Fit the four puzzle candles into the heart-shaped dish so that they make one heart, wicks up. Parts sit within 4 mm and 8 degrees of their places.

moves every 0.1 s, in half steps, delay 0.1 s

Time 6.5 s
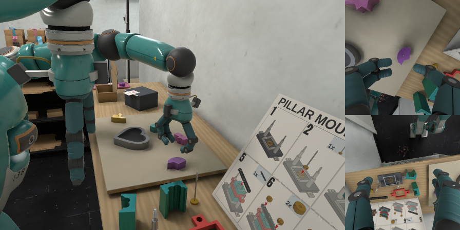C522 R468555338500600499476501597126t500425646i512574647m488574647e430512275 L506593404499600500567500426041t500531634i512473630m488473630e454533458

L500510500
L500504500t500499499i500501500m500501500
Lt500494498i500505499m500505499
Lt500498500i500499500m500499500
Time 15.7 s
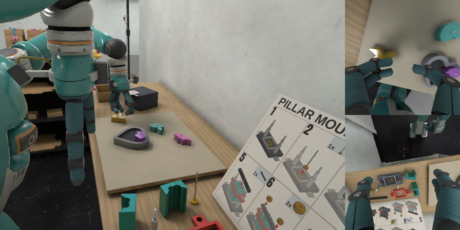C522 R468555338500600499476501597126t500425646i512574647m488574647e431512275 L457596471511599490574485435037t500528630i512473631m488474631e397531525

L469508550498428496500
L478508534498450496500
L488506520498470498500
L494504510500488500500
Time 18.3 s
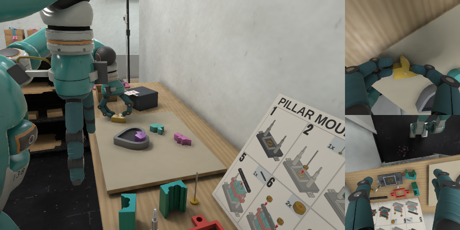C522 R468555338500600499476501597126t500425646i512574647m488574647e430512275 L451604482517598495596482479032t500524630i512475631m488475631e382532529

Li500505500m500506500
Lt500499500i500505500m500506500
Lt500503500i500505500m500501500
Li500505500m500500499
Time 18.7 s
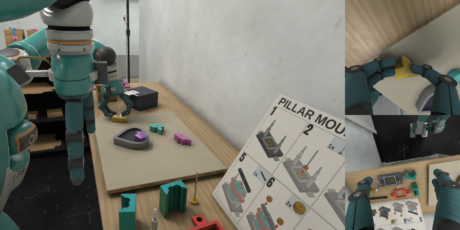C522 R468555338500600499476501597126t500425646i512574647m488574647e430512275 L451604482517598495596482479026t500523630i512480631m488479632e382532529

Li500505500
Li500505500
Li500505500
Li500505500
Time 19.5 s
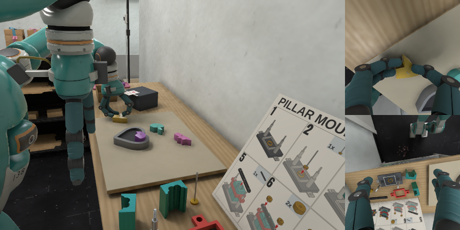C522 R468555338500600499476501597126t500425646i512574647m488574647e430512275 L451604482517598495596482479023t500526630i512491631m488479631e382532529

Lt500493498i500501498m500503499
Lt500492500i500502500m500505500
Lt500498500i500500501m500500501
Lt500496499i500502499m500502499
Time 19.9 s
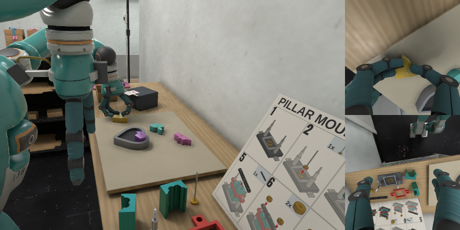C522 R468555338500600499476501597126t500425646i512574647m488574647e430512275 L451604482517598495596482479019t500523630i512493630m488480630e382532529

Lt500495497i500503497m500504497
Lt500493497i500504497m500505497
Lm500505498
hold
L500498500
L500482498
L502462496
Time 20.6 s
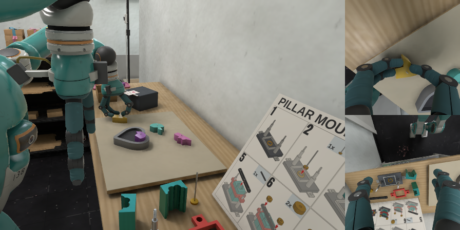C522 R468555338500600499476501597126t500425646i512574647m488574647e430512275 L451604482517598495596482479018t500522630i512493630m488479631e382532529

L508446482502504500500
L518440464502508500500
L529458440500510498500e560482485
L539482419498514498500
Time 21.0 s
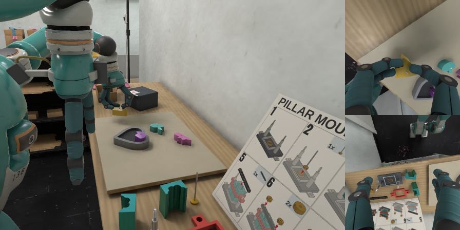C522 R468555338500600499476501597126t500425646i512574647m488574647e430512275 L453593478517598496595482476018t500522630i512493630m488479631e385530528

L543494407498516498500
L543500403500518498500
L545502403500518498500
L543504407498516498500e593498449
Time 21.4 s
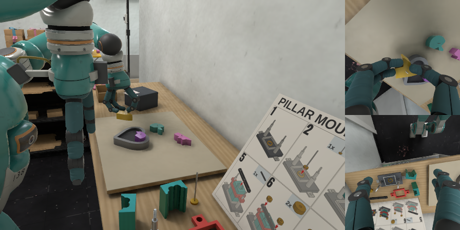C522 R468555338500600499476501597126t500425646i512574647m488574647e430512275 L462591458518598493592481465018t500522630i512493630m488479631e406528522

L537506419498514498500e575498453
L529506436498512498500e557500459
L517504458498508500500
L508502480500504500500
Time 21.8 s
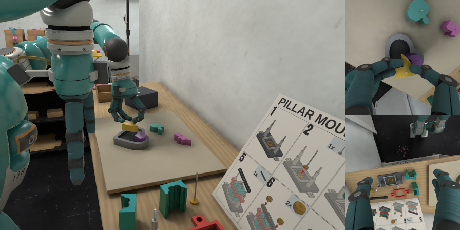C522 R468555338500600499476501597126t500425646i512574647m488574647e430512275 L470592440518598491587480455018t500522630i512493630m488479631e423528511

L504500494
hold
L500500500
hold
hold
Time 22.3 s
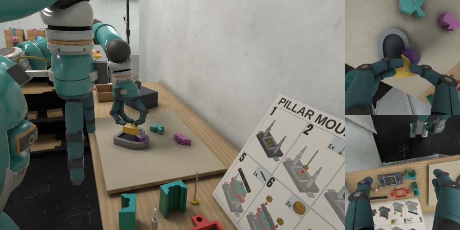C522 R468555338500600499476501597126t500425646i512574647m488574647e430512275 L471592437517598490587480454018t500522630i512493630m488479631e426528509

L498502500498502500500
L498504502
L496508502496504502500
L496512502496504504500
L498516502
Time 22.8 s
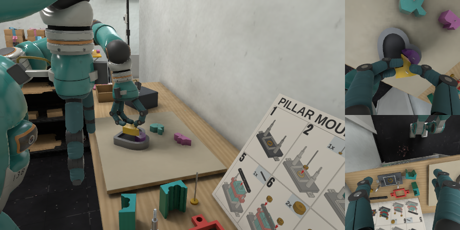C522 R468555338500600499476501597126t500425646i512574647m488574647e430512275 L471593437517598488586480453018t500522630i512493630m488479631e425529510

L500518502
L500518500
L502518500
L502516498500496500500
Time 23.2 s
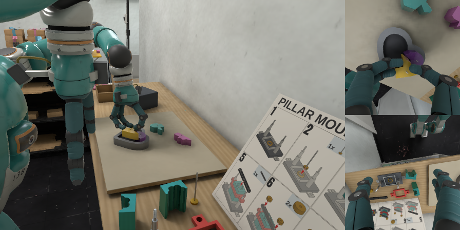C522 R468555338500600499476501597126t500425646i512574647m488574647e430512275 L470597438515598487586480452018t500522630i512493630m488479631e425531511

L502514496500494500500
L502510496500496500500t500493496i500503499
hold
L500502500500498500500
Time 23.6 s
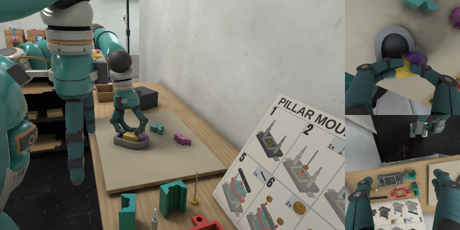C522 R468555338500600499476501597126t500425646i512574647m488574647e430512275 L471600437516598488587480455018t500522630i512493630m488479631e427532510

hold
L500500500
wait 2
Lt500497498i500502499m500503499
Lt500501500i500501500m500501500
Lt500502500i500498500m500498500
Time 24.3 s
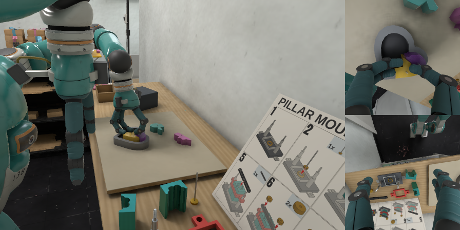C522 R468555338500600499476501597126t500425646i512574647m488574647e430512275 L471600437516598488587480455018t500522630i512493631m488479631e427532510

Lt500503500i500497500m500497500
Lt500504500i500495500m500495500
Lt500506500i500489500m500494500
Li500486500m500497500
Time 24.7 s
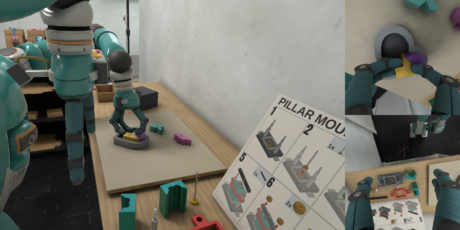C522 R468555338500600499476501597126t500425646i512574647m488574647e430512275 L471600437516598488587480455027t500526630i512488631m488475631e427532510

Lt500499500m500501500
hold
hold
L500494500
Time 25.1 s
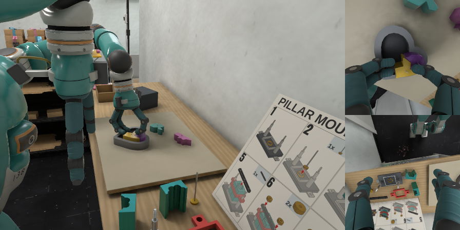C522 R468555338500600499476501597126t500425646i512574647m488574647e430512275 L471600437516598488587480455032t500525630i512477631m488476631e427532510

L500484500
L502478502500502500500
L504480504500506502500m500501500
L510488514502518502500
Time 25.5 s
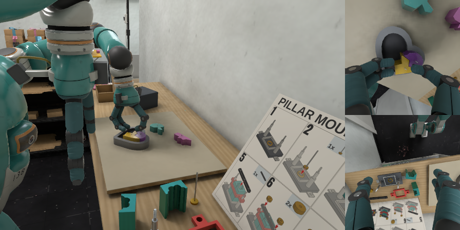C522 R468555338500600499476501597126t500425646i512574647m488574647e430512275 L471596437515598487586481453031t500525630i512477631m488476631e426531510

L520496526504534504500
L529500540506550508500e500506502
L537500550510564508500e506508498
L541500553512572506500e512512494
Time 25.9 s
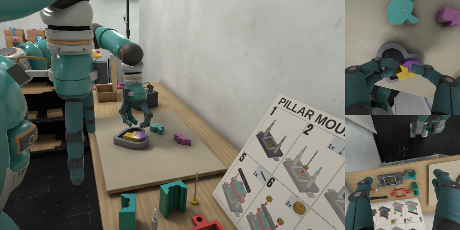C522 R468555338500600499476501597126t500425646i512574647m488574647e430512275 L476595444508599488570486430031t500525630i512477631m488477631e426532511

L543502553512574506500e514512492
L541504553512574504500e516510490
L539508551512572500500e514508490
L533508542510560498500
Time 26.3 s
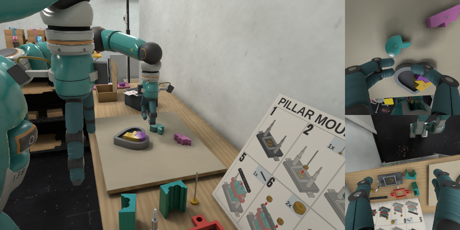C522 R468555338500600499476501597126t500425646i512574647m488574647e430512275 L485596456499600494522495403031t500525630i512477631m488477631e429535509

L520510528508540500500
L512508518506524500500
L504506508502512500500
L502504502
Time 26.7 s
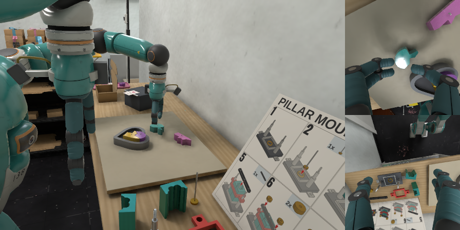C522 R468555338500600499476501597126t500425646i512574647m488574647e430512275 L489598462498600500495500400031t500525630i512477631m488477631e430536508

hold
hold
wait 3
L500502498t500505500i500494500m500494500
L500506498502498498500
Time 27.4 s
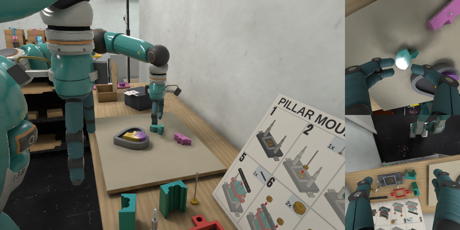C522 R468555338500600499476501597126t500425646i512574647m488574647e430512275 L489598462499600499494499400031t500525630i512477631m488477631e430536508

L500514498
L500522498500500498500
L500526498
L500522500
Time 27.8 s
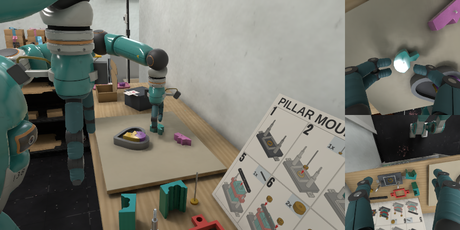C522 R468555338500600499476501597126t500425646i512574647m488574647e430512275 L489603461500600500495500400042t500530630i512471631m488471631e431538508

L500516500
L500510500
hold
hold
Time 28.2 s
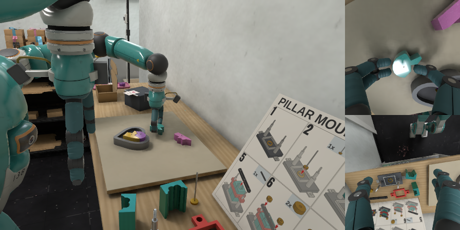C522 R468555338500600499476501597126t500425646i512574647m488574647e430512275 L489605461500600500495500400042t500530630i512471631m488471631e431539508

hold
Lt500493500i500505500m500505500
hold
Li500505500m500505500
Li500505500m500505500
Lt500503500i500500499m500505500
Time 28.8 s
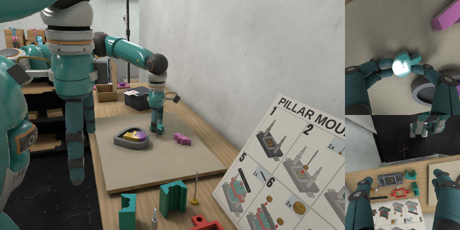C522 R468555338500600499476501597126t500425646i512574647m488574647e430512275 L489605461500600500495500400032t500524630i512475631m488475631e431539508

Lt500502499i500501499m500501499
Lt500499498i500502498m500501498
Lt500496498i500504499m500501499
Lt500498499i500502500m500500499
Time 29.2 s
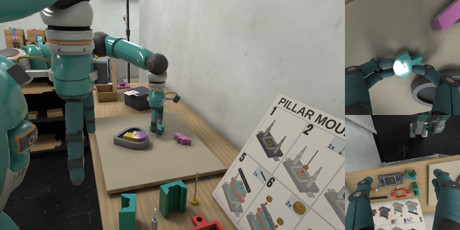C522 R468555338500600499476501597126t500425646i512574647m488574647e430512275 L489605461500600500495500400033t500526629i512476630m488477631e431539508

Li500502500m500501500
L500488500
L500470498t500497499i500504499m500503499
L496452494500506500500t500496499
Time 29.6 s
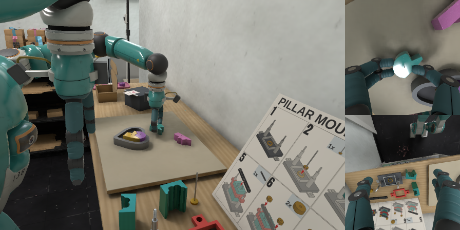C522 R468555338500600499476501597126t500425646i512574647m488574647e430512275 L489604461500600500495500400031t500525629i512477630m488477630e431539508

L486442490500518500500
L474450482500534500500m500503500
L464472472500550500500t500496499i500504499
L456490465500562500500e492490504
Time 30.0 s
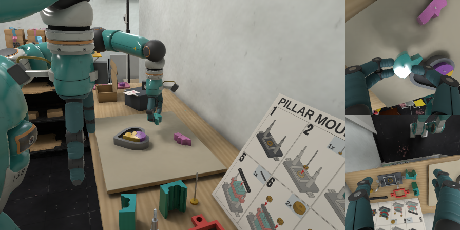C522 R468555338500600499476501597126t500425646i512574647m488574647e430512275 L485593458501600500476500403030t500525629i512477630m488478630e429534509

L453500463500566500500e494492502
L456504467500562500500t500495498i500505498m500504498
L462506473500552502500
L474502478500538500500
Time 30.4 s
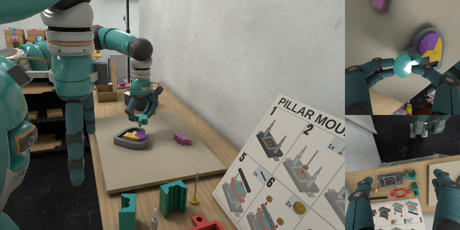C522 R468556338500600499476501597126t500425646i512574647m488574647e431513275 L476593451501600500438500422030t500525629i512477631m488478631e428533509

L484506488500520502500i500505498m500504499
L494504494500508502500
hold
L500500500
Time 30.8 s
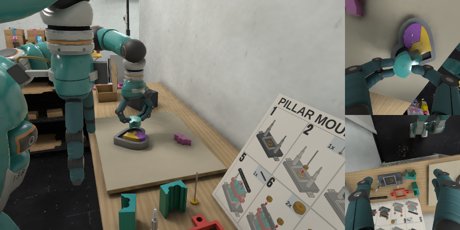C522 R468555338500600499476501597126t500425646i512574647m488574647e431513275 L472593448500600500424500435030t500525629i512478630m488478631e428534509

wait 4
L500502500
L502508500498498498500
L502512500496498498500
L500514502498498500500
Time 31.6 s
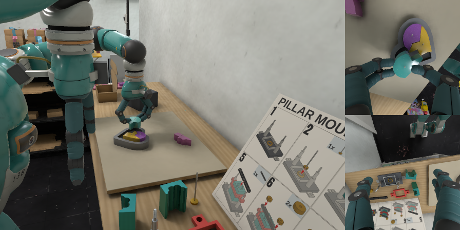C522 R468555338500600499476501597126t500425646i512574647m488574647e431513275 L472594448501600499424500435030t500525629i512478630m488478631e428534510

L500516500
L500516498
L502514496
L502514498
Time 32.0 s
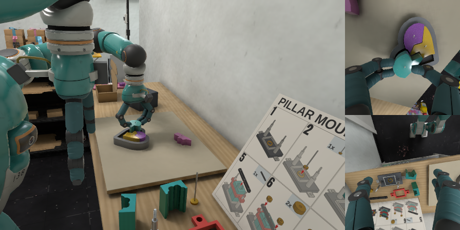C522 R468555338500600499476501597126t500425646i512574647m488574647e431513275 L472598448500600498425499434030t500525629i512478630m488478631e428536510

L500512500
L500508500
L500506500
hold
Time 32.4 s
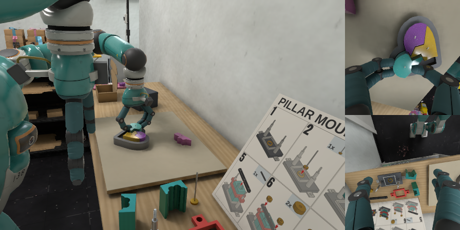C522 R468555338500600499476501597126t500425646i512574647m488574647e431513275 L473600448501600498425499434030t500525629i512478630m488478631e428537510

hold
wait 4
L502502500
L502504500500502500500
L502506500t500495499i500506497
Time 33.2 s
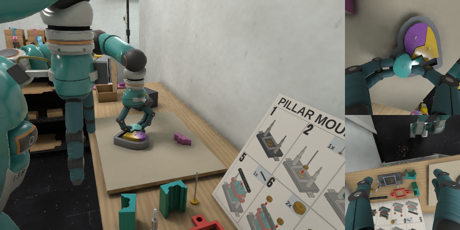C522 R468555338500600499476501597126t500425646i512574647m488574647e431513275 L473601448501600498425499434030t500525629i512478630m488478631e429538510

L500506502
hold
L500502500
hold
